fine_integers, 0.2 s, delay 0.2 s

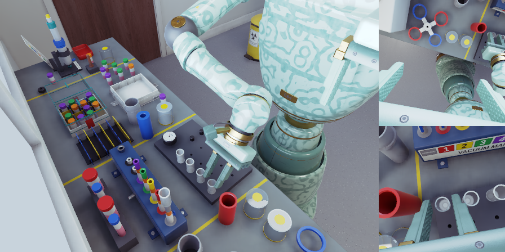R 511 45 83, 54 0 -84, 0 -100 0, 30. L 445 258 410, 0 0 -100, 0 -100 0, 110. Base. Camera 768 296 657, -41 -55 -73, -77 64 -4
51127,4478,8286,30128,-34,8883,3032,44455,25769,41029,31414,14,-8,11000,0,0,0

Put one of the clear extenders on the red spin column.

51043,4491,6286,30124,-34,8897,3032,44469,25761,41023,31415,14,-1,11000,1,10,1
